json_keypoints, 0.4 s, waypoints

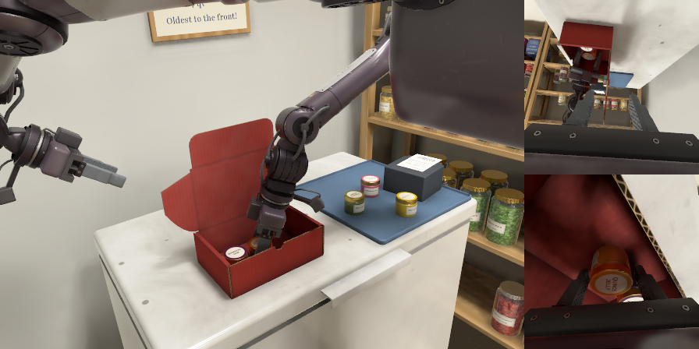R 462 105 882, 18 29 -94, -86 52 0, 66. L 550 342 1097, -1 -81 -59, 100 0 -2, 50. Base. Camera -151 459 1363, 78 -48 -40, -55 -84 -6
{"right": {"points": [441.1, 70.1, 995.2, 499.0, 83.2, 882.4, 425.3, 127.6, 882.5]}, "left": {"points": [551.0, 438.9, 1167.5, 585.4, 342.4, 1096.0, 515.4, 342.1, 1097.0]}, "base": [0.0, 0.0, 0.000]}

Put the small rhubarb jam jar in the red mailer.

{"right": {"points": [436.7, 62.0, 1063.4, 494.6, 75.3, 950.6, 420.8, 119.4, 950.6]}, "left": {"points": [551.1, 439.0, 1167.5, 585.4, 342.5, 1095.9, 515.4, 342.1, 1097.0]}, "base": [0.0, -0.2, 0.000]}
